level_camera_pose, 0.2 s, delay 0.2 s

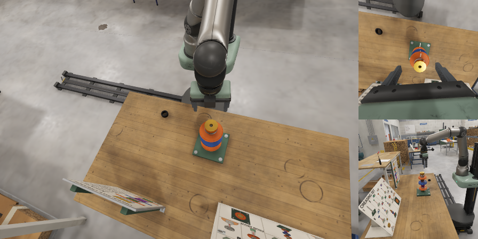R 21 530 293, 0 100 0, 100 0 -10, 90. Base. Camera 1632, -15 89 43, 99 16 0
R505632323500600500600500490090 B500500500

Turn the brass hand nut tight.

R505629329500600500600500490090
